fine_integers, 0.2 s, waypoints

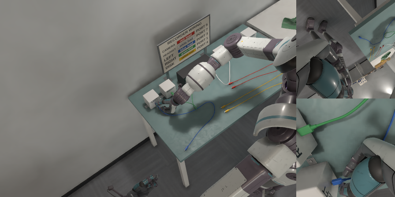R 781 -90 41, 95 14 -28, -29 5 -95, 7, tips 21 39 153, 24 77 155, 8 54 93. L 537 425 215, -49 -77 41, 18 37 91, 11, tips 21 -36 153, 23 -80 155, 9 -54 93. Base. Camera 108 778 1560, 40 -47 -79, -88 -44 -19
78052,-9012,4094,-14243,13513,-9058,677,2142,3877,15295,2372,7743,15496,843,5445,9307,53744,42522,21525,11043,-3490,-4629,1108,2096,-3558,15346,2328,-8000,15507,882,-5413,9269,0,0,0

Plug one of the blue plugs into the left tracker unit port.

78144,-8974,4011,-14147,13490,-9034,577,2152,4020,15293,2360,7608,15506,861,5454,9253,53718,42521,21524,11043,-3490,-4629,1079,2133,-3611,15339,2324,-7996,15504,880,-5405,9244,6,2,-1
